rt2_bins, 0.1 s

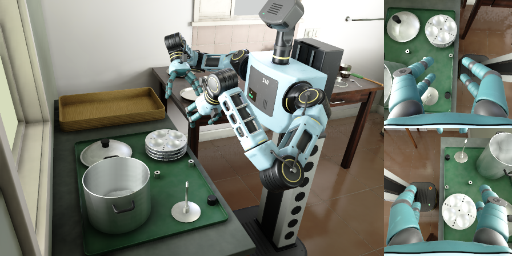R 379 -142 289, 1 66 -75, 100 2 3, 112, tips 19 -66 131, 19 66 131, -19 66 131, -19 -66 131. L 387 65 276, 4 -57 -82, -100 -7 0, 50, tips 19 33 131, 19 -33 131, -19 -33 131, -19 33 131. Base. Camera 755 943 767, -31 -82 -49, -94 34 4

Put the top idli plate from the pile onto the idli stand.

0 129 125 126 124 129 125 0 128 128 128 128 128 128 128 128 128 128 128 128 128 128 128 128 128 128 140 128 128 128 128 128 128 128 128 128 128 128 128 128 128 128
